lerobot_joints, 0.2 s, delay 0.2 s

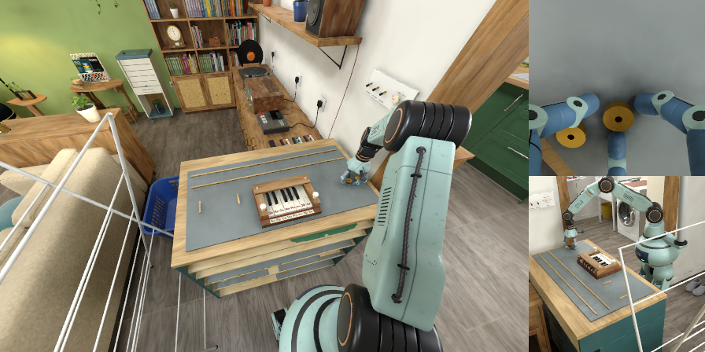R joints 36 48 81 4 47 -75, 476 -348 26, 1 0 -100, 81 59 1, 37, tips 0 -27 147, 23 13 147, -23 13 147. Torso joints 317. Base. Head -14 49. Camera 44 191 687, 64 -16 -75, -25 -97 0
{"j1.pos": 35.9, "j2.pos": 48.3, "j3.pos": 81.5, "j4.pos": 3.9, "j5.pos": 46.6, "j6.pos": -74.7, "grip.pos": 26, "thumb_x.pos": 0.0, "thumb_y.pos": -26.7, "thumb_z.pos": 146.5, "index_x.pos": 23.1, "index_y.pos": 13.4, "index_z.pos": 146.6, "middle_x.pos": -23.0, "middle_y.pos": 13.4, "middle_z.pos": 146.7, "t1.pos": 317.4, "forward.pos": 0.0, "left.pos": 0.0, "turn_left.pos": 0.0, "pan.pos": -14.3, "tilt.pos": 48.8}

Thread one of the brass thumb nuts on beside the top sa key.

{"j1.pos": 35.9, "j2.pos": 48.3, "j3.pos": 81.5, "j4.pos": 3.9, "j5.pos": 46.5, "j6.pos": -74.7, "grip.pos": 20, "thumb_x.pos": 0.0, "thumb_y.pos": -21.7, "thumb_z.pos": 146.5, "index_x.pos": 19.1, "index_y.pos": 10.4, "index_z.pos": 146.6, "middle_x.pos": -19.1, "middle_y.pos": 10.4, "middle_z.pos": 146.7, "t1.pos": 317.4, "forward.pos": 0.1, "left.pos": 0.0, "turn_left.pos": 0.0, "pan.pos": -14.3, "tilt.pos": 48.7}
